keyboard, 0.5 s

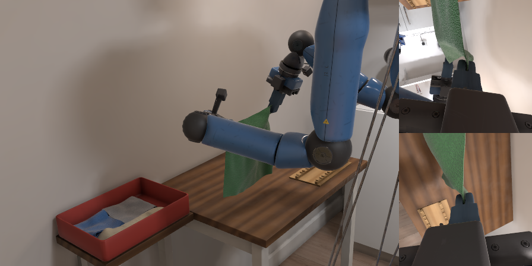R 211 421 1417, -34 92 19, -66 -38 65, 2. L 68 425 1277, 41 29 86, -78 -37 50, 2. Base. Camera 702, -2 33 94, 100 5 0

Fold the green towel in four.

R> d3 f1 w3 x2 L> a4 f1 s3 x2
